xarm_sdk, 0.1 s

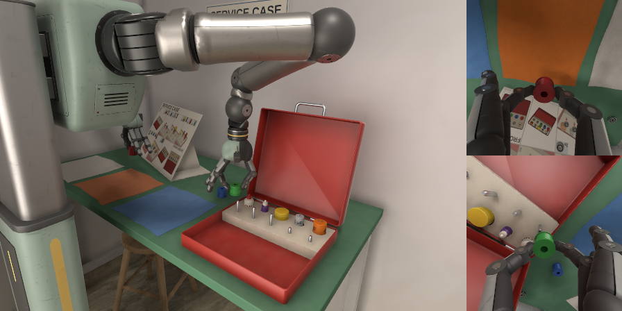R 343 -255 119, -1 1 -100, -66 75 1, 27, tips 0 -24 144, 23 79 145, 0 21 146, -23 86 142. L 329 261 137, 0 0 -100, 0 100 0, 27, tips 0 24 145, 23 -84 143, 0 -21 146, -23 -84 143. Base. Camera -306 -745 481, 75 58 -31, 62 -79 2
right.set_servo_cartesian([342.7, -254.9, 119.1, 179.2, -0.3, -138.5])
right.set_gripper_position(183)
right.move_thumb(0.0, -23.5, 144.3)
right.move_index(23.0, 78.6, 144.8)
right.move_middle(0.0, 21.4, 146.0)
right.move_ring(-23.0, 86.1, 141.9)
left.set_servo_cartesian([328.8, 260.8, 136.9, -179.9, -0.3, 179.9])
left.set_gripper_position(184)
left.move_thumb(0.0, 23.6, 144.8)
left.move_index(23.0, -84.4, 142.9)
left.move_middle(0.0, -21.4, 146.1)
left.move_ring(-23.0, -84.4, 142.9)
base.move(0.0, 0.0, 0.0)

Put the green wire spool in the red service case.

right.set_servo_cartesian([339.1, -298.4, 119.5, 179.3, -0.6, -138.5])
right.set_gripper_position(85)
right.move_thumb(0.0, -15.5, 142.0)
right.move_index(23.0, 78.7, 144.8)
right.move_middle(0.0, 10.0, 142.5)
right.move_ring(-23.0, 88.7, 139.9)
left.set_servo_cartesian([328.8, 260.7, 137.0, -179.8, -0.3, 180.0])
left.set_gripper_position(86)
left.move_thumb(0.0, 16.2, 142.8)
left.move_index(23.0, -88.8, 139.8)
left.move_middle(0.0, -9.8, 142.6)
left.move_ring(-23.0, -88.8, 139.8)
base.move(0.0, -0.1, 0.0)
